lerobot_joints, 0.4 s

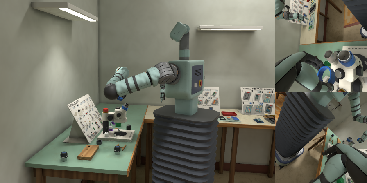R joints 3 74 -8 110 138 -98 -52, 305 -357 221, 0 0 -100, -17 99 0, 59, tips 12 -10 103, 12 88 104, 5 37 62. L joints 56 43 -46 115 92 -94 -2, 444 75 295, 40 21 -89, 4 97 25, 37, tips 13 -10 105, 20 -60 106, 6 -60 105. Torso joints 335. Base. Camera -496 1409 631, 50 -85 -17, -86 -51 2
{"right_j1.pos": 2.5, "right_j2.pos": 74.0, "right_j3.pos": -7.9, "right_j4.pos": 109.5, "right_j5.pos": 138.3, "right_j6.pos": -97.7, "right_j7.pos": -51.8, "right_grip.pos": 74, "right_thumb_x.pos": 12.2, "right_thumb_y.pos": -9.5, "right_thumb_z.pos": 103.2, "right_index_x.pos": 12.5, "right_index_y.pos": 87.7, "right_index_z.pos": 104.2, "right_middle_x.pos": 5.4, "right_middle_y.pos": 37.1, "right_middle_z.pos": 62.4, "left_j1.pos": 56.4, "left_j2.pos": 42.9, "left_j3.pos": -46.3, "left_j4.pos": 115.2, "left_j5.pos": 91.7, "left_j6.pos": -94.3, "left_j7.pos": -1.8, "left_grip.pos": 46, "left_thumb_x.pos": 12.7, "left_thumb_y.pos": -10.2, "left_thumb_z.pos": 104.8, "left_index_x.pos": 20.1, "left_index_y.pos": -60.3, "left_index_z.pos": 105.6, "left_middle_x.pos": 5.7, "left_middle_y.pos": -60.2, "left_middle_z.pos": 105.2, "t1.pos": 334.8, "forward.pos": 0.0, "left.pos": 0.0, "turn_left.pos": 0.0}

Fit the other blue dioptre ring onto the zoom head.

{"right_j1.pos": 2.5, "right_j2.pos": 74.0, "right_j3.pos": -7.9, "right_j4.pos": 109.7, "right_j5.pos": 138.2, "right_j6.pos": -97.6, "right_j7.pos": -51.6, "right_grip.pos": 74, "right_thumb_x.pos": 12.3, "right_thumb_y.pos": -9.6, "right_thumb_z.pos": 103.2, "right_index_x.pos": 12.4, "right_index_y.pos": 88.5, "right_index_z.pos": 103.8, "right_middle_x.pos": 5.5, "right_middle_y.pos": 37.8, "right_middle_z.pos": 63.2, "left_j1.pos": 61.4, "left_j2.pos": 34.2, "left_j3.pos": -55.3, "left_j4.pos": 116.2, "left_j5.pos": 90.7, "left_j6.pos": -99.4, "left_j7.pos": 1.3, "left_grip.pos": 28, "left_thumb_x.pos": 14.7, "left_thumb_y.pos": -25.3, "left_thumb_z.pos": 102.8, "left_index_x.pos": 19.0, "left_index_y.pos": -52.5, "left_index_z.pos": 104.1, "left_middle_x.pos": 5.5, "left_middle_y.pos": -53.3, "left_middle_z.pos": 103.3, "t1.pos": 334.6, "forward.pos": 0.0, "left.pos": 0.0, "turn_left.pos": 0.0}
